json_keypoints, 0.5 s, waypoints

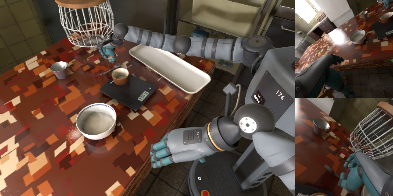R 588 -500 820, 0 0 -100, 59 -81 0, 9, tips 17 30 107, 18 64 108, 6 44 74, -10 40 66, -22 39 60. L 430 111 965, 0 0 -100, -94 34 0, 96, tips 15 12 123, 21 -106 124, 4 -106 125, -13 -107 122, -28 -104 102. Camera 551 318 1443, -13 -65 -75, -98 19 0
{"right": {"points": [588.1, -499.8, 940.4, 579.1, -488.0, 820.4, 596.2, -511.3, 820.3], "thumb": [17.2, 30.0, 106.8], "index": [17.6, 64.0, 107.9], "middle": [5.9, 43.8, 74.5], "ring": [-9.8, 40.5, 66.1], "little": [-21.6, 38.8, 59.9]}, "left": {"points": [429.3, 110.7, 1084.7, 375.2, 130.2, 964.5, 484.3, 91.0, 964.9], "thumb": [15.0, 12.0, 123.1], "index": [21.1, -105.6, 124.2], "middle": [4.0, -106.2, 125.3], "ring": [-12.6, -106.9, 121.5], "little": [-28.2, -104.4, 102.2]}}

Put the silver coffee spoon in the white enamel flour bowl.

{"right": {"points": [588.2, -500.1, 918.0, 579.1, -488.3, 798.0, 596.2, -511.6, 797.9], "thumb": [17.2, 29.9, 106.8], "index": [18.0, 63.7, 107.5], "middle": [5.8, 43.9, 74.8], "ring": [-9.9, 40.8, 65.9], "little": [-21.3, 38.8, 60.2]}, "left": {"points": [428.6, 110.8, 1061.7, 374.6, 130.3, 941.5, 483.7, 91.0, 942.0]}}
